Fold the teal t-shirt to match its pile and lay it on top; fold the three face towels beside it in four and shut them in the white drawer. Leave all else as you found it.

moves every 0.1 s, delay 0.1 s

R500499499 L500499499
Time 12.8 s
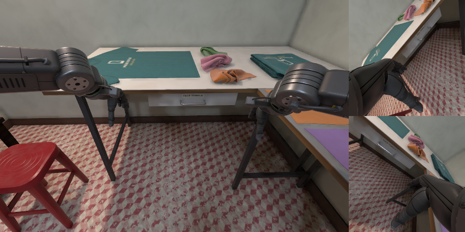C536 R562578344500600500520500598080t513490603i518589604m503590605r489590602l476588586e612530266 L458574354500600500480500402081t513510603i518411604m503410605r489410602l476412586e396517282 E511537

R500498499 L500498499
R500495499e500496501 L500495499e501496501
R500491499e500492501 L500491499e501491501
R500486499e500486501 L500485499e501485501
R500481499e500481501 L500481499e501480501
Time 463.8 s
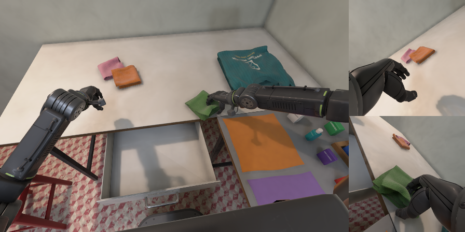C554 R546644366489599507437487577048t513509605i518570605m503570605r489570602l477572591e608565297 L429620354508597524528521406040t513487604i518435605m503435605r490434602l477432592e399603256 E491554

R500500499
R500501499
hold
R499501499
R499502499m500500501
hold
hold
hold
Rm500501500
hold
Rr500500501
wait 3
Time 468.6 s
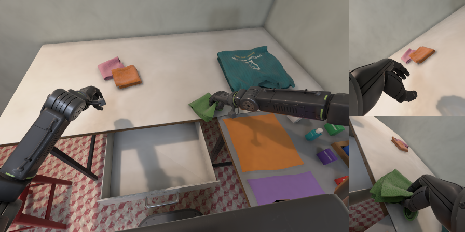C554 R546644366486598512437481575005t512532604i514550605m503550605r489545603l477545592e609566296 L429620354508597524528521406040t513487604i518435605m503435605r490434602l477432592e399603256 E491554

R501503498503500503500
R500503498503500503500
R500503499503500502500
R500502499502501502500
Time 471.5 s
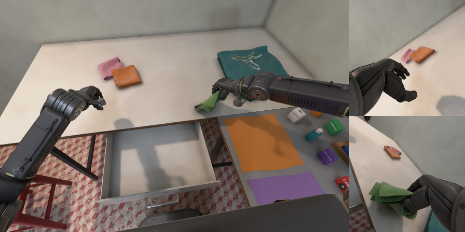C554 R545623365484597517441476577005t512532604i514550606m504550605r489545603l477545592e615561289 L429620354508597524528521406040t513487604i518435605m503435605r490434602l477432592e399603256 E491554

R482480487503508501500
R477486482503510501500
R471490476503511501500
R467492471504513501500e493512507
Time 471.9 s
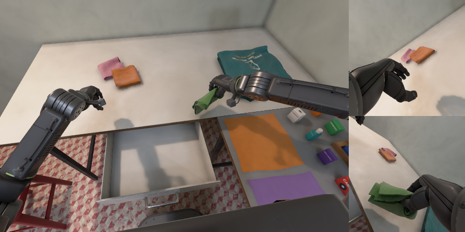C554 R539616361485596522449473582005t511533604i514550606m504550605r489545603l477545592e616562288 L429620354508597524528521406040t513487604i518435605m503435605r490434602l477432592e399603256 E491554

R466493468504513501500m500490496
R467495468503513501500
R469500467502512501500i503481492
R472505467502512501500r500497499
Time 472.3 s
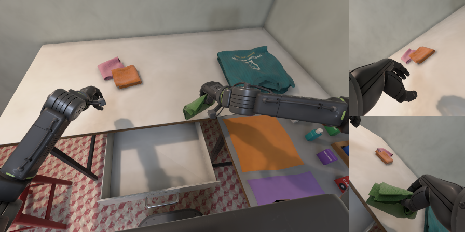C554 R528615351488595528462470587005t511533604i514550606m503550606r489546603l477545592e613567290 L429620354508597524528521406040t513487604i518435605m503435605r490434602l477432592e399604256 E491554

R474512466502512501500l500499500
R476517467502511501500t503529485
R481516474502509501500
R487513482501506500500i494483493
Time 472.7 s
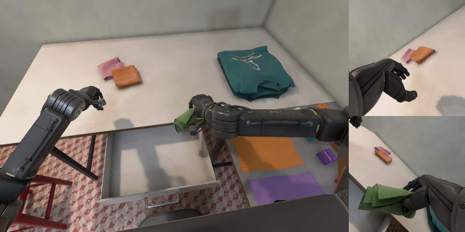C554 R519619340491595531474468591004t514532604i523549606m503550606r489545603l477544592e606575295 L429620354508597524528521406040t513487604i518435605m503435605r490434602l477432592e399604256 E491554

R492511487501504500500
R490510488r501497500e489527494
R491510490501502501500m501489495e488555470
R497516492501504500500i496481492e489561459
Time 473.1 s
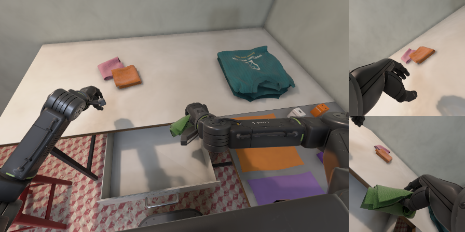C554 R515623336492594533478466592004t513532604i521549606m503550606r489544603l477544592e601583296 L429620354508597524528521406040t513487604i518435605m503435605r490434602l477432592e399603256 E491554

R502523493501505500500e492547463
R503530494502505500500r500498499
R501534495502504500500t505530485
R500538496502503500500l500499500
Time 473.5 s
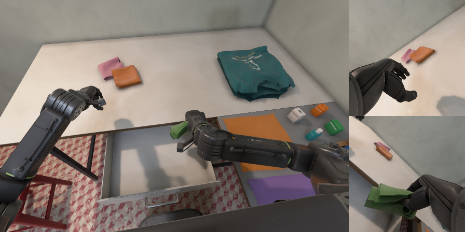C554 R515630334494594534483465592004t511532604i515550606m502549605r489543603l477544592e597599285 L429620354508597524528521406040t513487604i518435605m503435605r490434602l477432592e399603256 E491554

R500541496502503500500
R500538497502502500500
R501533497e495508493
R500522498
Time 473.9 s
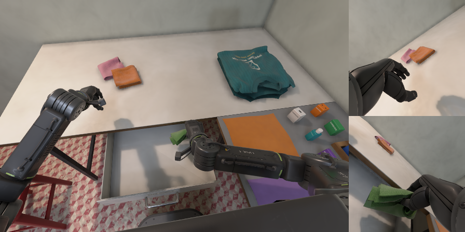C554 R515644333495593536486464592004t511533604i515550606m502549606r489543603l477543592e595605280 L429620354508597524528521406040t513487604i518435605m503435605r490434602l477432592e399603256 E491554

hold
hold
hold
hold
